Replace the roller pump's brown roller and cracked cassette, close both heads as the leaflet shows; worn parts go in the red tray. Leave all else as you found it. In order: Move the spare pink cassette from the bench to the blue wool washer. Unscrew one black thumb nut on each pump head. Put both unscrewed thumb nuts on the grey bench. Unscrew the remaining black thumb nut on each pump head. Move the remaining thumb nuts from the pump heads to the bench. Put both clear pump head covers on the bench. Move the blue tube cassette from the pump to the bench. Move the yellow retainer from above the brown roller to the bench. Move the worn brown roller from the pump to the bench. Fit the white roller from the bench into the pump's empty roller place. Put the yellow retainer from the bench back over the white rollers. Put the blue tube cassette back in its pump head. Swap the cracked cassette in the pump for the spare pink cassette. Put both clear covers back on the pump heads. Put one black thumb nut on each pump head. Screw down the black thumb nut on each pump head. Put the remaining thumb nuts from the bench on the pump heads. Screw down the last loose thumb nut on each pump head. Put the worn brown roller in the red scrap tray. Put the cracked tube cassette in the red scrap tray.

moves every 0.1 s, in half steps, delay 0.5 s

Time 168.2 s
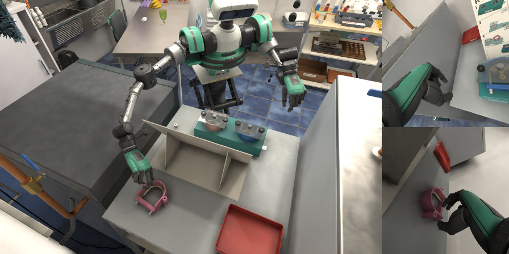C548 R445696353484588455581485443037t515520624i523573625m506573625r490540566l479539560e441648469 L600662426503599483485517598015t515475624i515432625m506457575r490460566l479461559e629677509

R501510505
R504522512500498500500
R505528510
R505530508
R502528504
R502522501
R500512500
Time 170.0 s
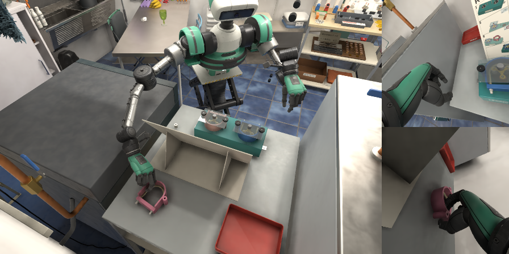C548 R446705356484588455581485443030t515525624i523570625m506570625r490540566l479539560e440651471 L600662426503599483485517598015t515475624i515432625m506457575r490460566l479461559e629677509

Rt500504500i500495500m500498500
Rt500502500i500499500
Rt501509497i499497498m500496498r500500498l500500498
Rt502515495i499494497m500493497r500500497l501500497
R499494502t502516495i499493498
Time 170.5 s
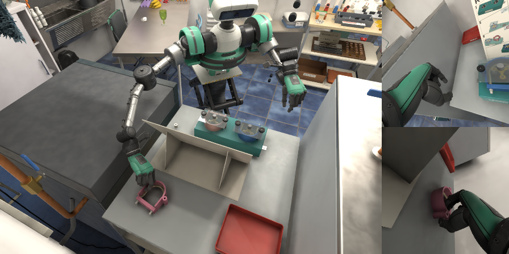C548 R446704356484588455581485443021t515528624i524564625m506564625r490540566l479539560e440651471 L600662426503599483485517597015t515475624i515432625m506457575r490460566l479461559e629677509

R499484502i499492498m500493497r500500497l501501497
R493476503i499491498r500500497
R491472504l500500498
R491476504r500500497l500500498
R496486502
Rr500501497l500501498
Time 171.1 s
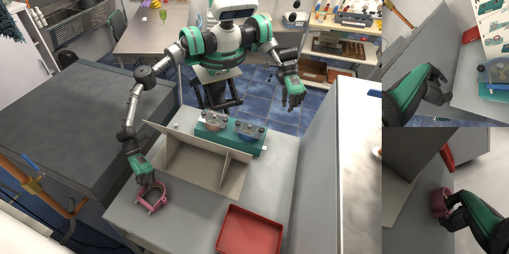C548 R446704356484588455581485443017t515530623i524563625m506563625r490540563l479539557e440651471 L600662426503599484485517598015t515475624i515432625m506457575r490460566l479461559e629677509

hold
hold
R485486505r500501498l500501498
R470474510
R464466513
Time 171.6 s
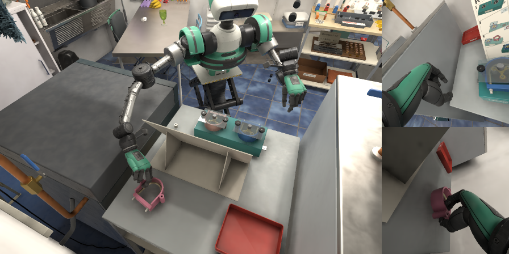C548 R444699356484588455581485443017t515530624i524563625m507563625r490540559l479540554e438649472 L600662426503599483485517597015t515475624i515432625m506457575r490460566l479461559e629677509

R466464514498500499500r499502499
R471458513498500496500
R478458513498500496500
R482464510498502496500
R488470509
R492482505
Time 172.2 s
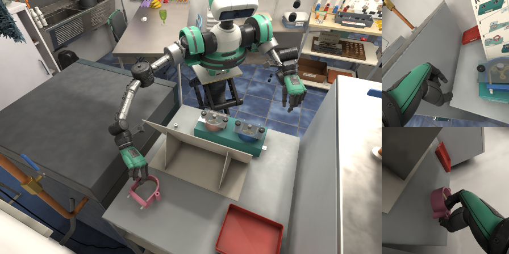C548 R439695358484588455581486443017t515530624i524563625m507563625r490541556l478542551e437648473 L600662426503599483485517598015t515475624i515432625m506457575r490460566l479461559e629677509

hold
hold
hold
hold
R502494501 L499494502
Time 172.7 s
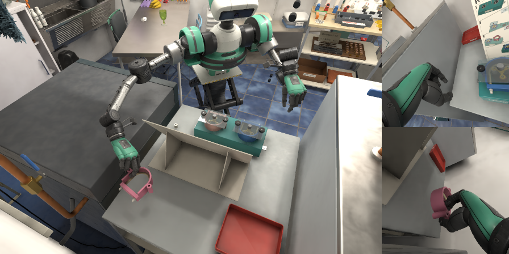C548 R433685360486587453580482443017t515530624i524563625m507563625r490543556l478542551e434645476 L600662426503599483485517598015t515475624i515432625m506457575r490460566l479461559e629677509

R502480501498500499500e501490503 L499482502e495488501
R499464502e503482502 L501468503e490472505
R499450502498500499500e507474500 L501452503498500499500e488458509
R500446504t502514496i499491497m499492497e511472497 L500446504e487452506
R502444501e512470496 L499446502e488450504
R500456500e512470496 L500456500e490454508
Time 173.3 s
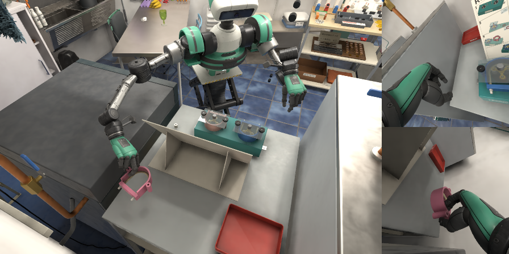C548 R433684360486587453580482443017t515530624i524563625m507563625r489543556l478542551e434645476 L599661426503599483485517598015t515475624i515432625m506457575r490460566l479461559e629677508

R501458498e511468497 L501460498e492456509
R500458500e511466497 L502460501e493456508
R502456501e512466496 L502460501e493458508
R500460500e512466496 L500460500e493458508
R501460498e512466496 L500460500e491458506
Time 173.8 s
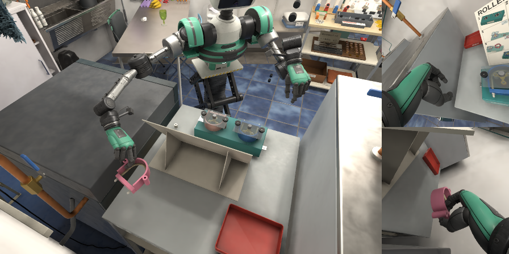C548 R433671361487587453580481443016t515531623i524562625m506562624r489543556l478542551e436638476 L599648426503598483486517597015t515475624i515432625m506457575r490460566l479461559e626666509

R500460500e512468496 L500462500e491460506
R500462500e512468496 L500464500e493460508
R500464500e515468495 L500466500e493460508
R500470500499500502500e516468493 L500472500e492464509
R503482499e515480495 L502484501502500501500e492478509
